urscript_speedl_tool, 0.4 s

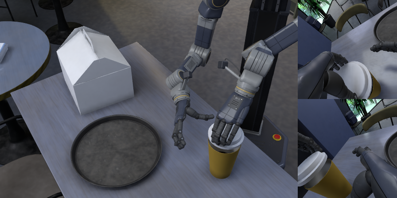R 130 910 782, 69 35 -64, -68 0 -73, 96, tips 15 -36 106, 21 130 107, 4 131 108, -13 131 105, -30 124 85. L 195 828 718, 0 100 0, 68 0 73, 94, tips 15 10 123, 21 -99 126, 4 -99 125, -13 -94 121, -28 -94 107. Camera 1044, -4 69 73, 100 6 0

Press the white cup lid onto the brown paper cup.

speedl(in_tool([0.000, 0.000, 0.000, 0.00, 0.00, 0.00]), a=5) # right
rq_move(0) # right
set_thumb([0.000, 0.000, 0.000]) # right
set_index([0.000, 0.000, 0.000]) # right
set_middle([0.000, 0.000, 0.000]) # right
set_ring([0.000, 0.000, 0.000]) # right
set_little([0.000, 0.000, 0.000]) # right
speedl(in_tool([0.001, -0.003, 0.056, 0.00, 0.00, 0.00]), a=5) # left
rq_move(43) # left
set_thumb([0.000, 0.000, 0.000]) # left
set_index([0.000, 0.000, 0.000]) # left
set_middle([0.000, 0.000, 0.000]) # left
set_ring([0.000, 0.000, 0.000]) # left
set_little([0.000, 0.000, 0.000]) # left
